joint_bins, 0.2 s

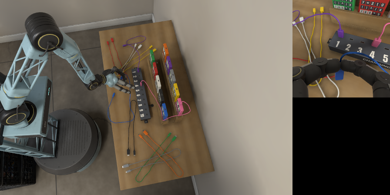R joints -32 40 -6 138 -8 -50 103, 618 294 95, 67 41 -62, 45 -89 -10, 0, tips 0 -13 158, 30 119 162, 0 7 160, -30 118 162. Torso joints 513. Base. Camera 737 -374 1420, 2 35 -94, 100 -6 0

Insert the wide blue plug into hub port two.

111 138 129 128 179 97 121 0 128 128 128 128 128 128 128 128 128 128 128 128 128 128 128 128
